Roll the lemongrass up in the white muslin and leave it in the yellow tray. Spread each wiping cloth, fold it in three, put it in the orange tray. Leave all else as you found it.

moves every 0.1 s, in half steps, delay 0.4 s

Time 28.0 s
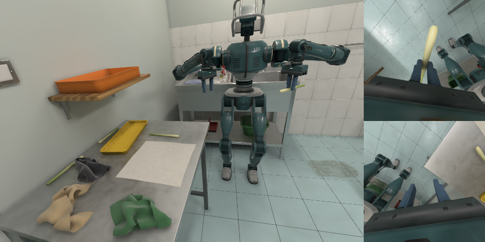C525 R531575507500600500417500444045e488551561 L640575477500600500459500591015e710539498

hold
R500504500e499504498 L500504500e500504500
R500512500e499514498 L500512500e500514500
R498526501e500528500 L500526500e500526500
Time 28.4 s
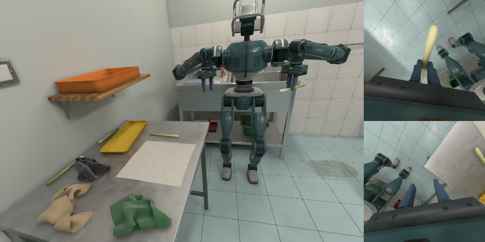C525 R531575507500600500418500443045e488551561 L640575477500600500459500591015e710539498

R500538500e500538500 L500538500e500536500
R500550500e501546502 L500550500e500546500
R500552500e501546502 L500552500e501548502
R500546500e501542502 L500546500e501542502
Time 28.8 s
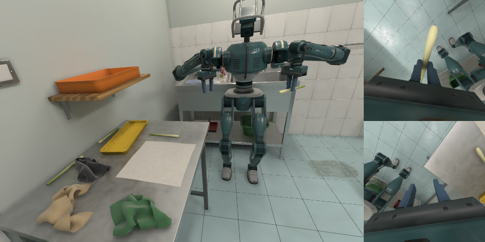C525 R531578507500600500418500443045e488554561 L640578477500600500459500591015e710542498

R500538500e500536500 L500538500e500536500
R500534500e499534498 L500532500e500534500
R500540500e499540498 L500538500e500540500
R500544500e500546500 L500544500e500546500
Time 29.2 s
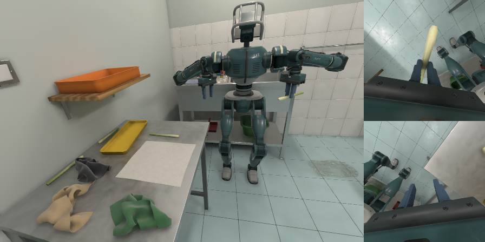C525 R531589508500600500418500443045e488564561 L640589477500600500459500591015e710552498

R500544500e500546500 L500546500e500546500
R500544500e500544500 L500546500e500544500
R500544500e500544500 L500544500e500544500
R500542500e500542500 L502540499e500542500
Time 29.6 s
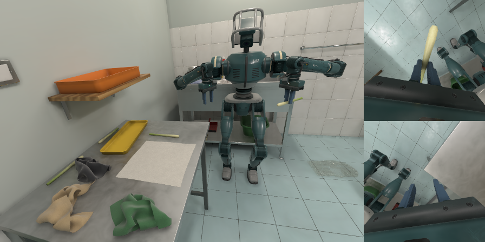C525 R531597508500600500418500443045e488573561 L640597477500600500459500591015e710560498

R500534500e501538497 L500534500e500540500
R500522500e501530496 L500522500e497530499
hold
R500502500
